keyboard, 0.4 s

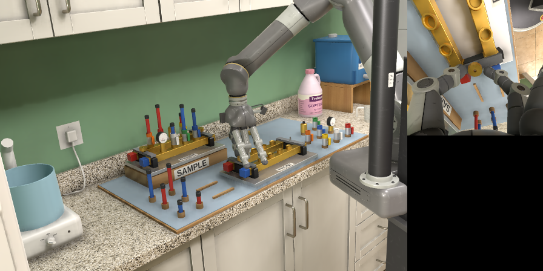R 81 524 1363, 0 100 0, 30 0 -96, 32, tips 0 -29 176, 30 123 159, 0 27 178, -30 122 159. Camera 1502, -3 31 95, 100 9 0

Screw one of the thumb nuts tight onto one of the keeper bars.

> q4 x1
